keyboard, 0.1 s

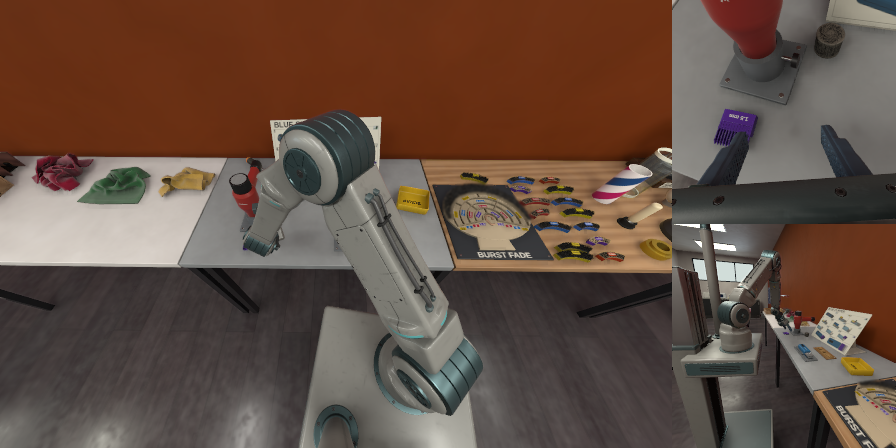R -240 652 429, -24 78 57, 93 1 37, 74. Base. Camera 728, 0 81 59, 100 0 0

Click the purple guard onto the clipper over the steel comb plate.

> a22 f4 s1 i2 e4
